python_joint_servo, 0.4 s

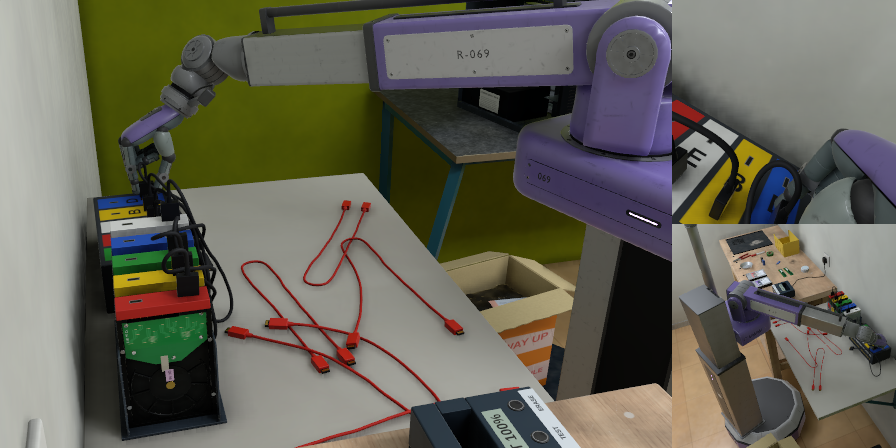R joints 63 81 196 39 -63 -54, 485 -576 104, 9 18 -98, 95 -31 4, 1, tips 15 33 122, 15 65 122, 7 32 70, -8 29 64, -17 31 56. Torso joints 705. Base. Camera 911 569 604, -52 -74 -43, -82 57 2
arm.servo_j([1.093, 1.405, 0.196, 0.675, -1.098, -0.938])
arm.gripper.move(0.001)
arm.move_thumb(0.015, 0.033, 0.122)
arm.move_index(0.015, 0.065, 0.122)
arm.move_middle(0.007, 0.032, 0.070)
arm.move_ring(-0.008, 0.029, 0.064)
arm.move_little(-0.017, 0.031, 0.056)
torso.move(0.705)
base.move(0.000, 0.000, 0.000)

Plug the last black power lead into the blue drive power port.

arm.servo_j([1.096, 1.400, 0.195, 0.675, -1.095, -0.944])
arm.gripper.move(0.000)
arm.move_thumb(0.020, 0.068, 0.104)
arm.move_index(0.023, 0.028, 0.107)
arm.move_ring(-0.008, 0.029, 0.063)
arm.move_little(-0.017, 0.032, 0.057)
